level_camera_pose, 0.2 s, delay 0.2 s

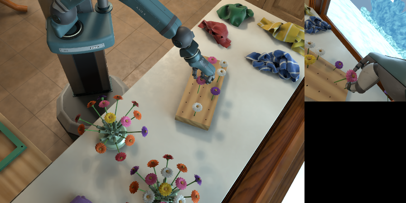R 233 935 649, 0 100 2, 88 1 -47, 24, tips 15 19 124, 16 71 125, 6 43 67. Base. Camera 1177, 2 87 50, 100 -3 0
R558734412500600502588501453024t500500500i500500500m500500500 B500500500

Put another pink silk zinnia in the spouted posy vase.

R536728393505600508572502430009t500504499i500496499
